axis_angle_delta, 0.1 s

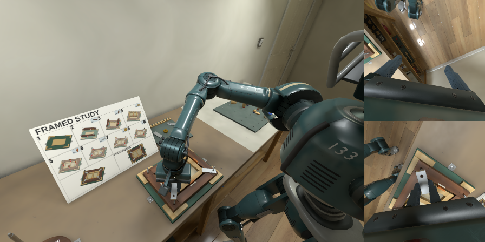R 466 -49 890, -5 -6 -100, 100 -7 -5, 21. L 349 290 1057, 0 0 -100, 0 100 0, 110. Base. Camera 482 296 1432, -6 -82 -57, -100 3 6

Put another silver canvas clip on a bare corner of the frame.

right position: -0.3 0.4 0.0; rotation: 0.01 -0.01 -1.00 0.4; gripper: 1.0
base: 0.0 0.0 0.0
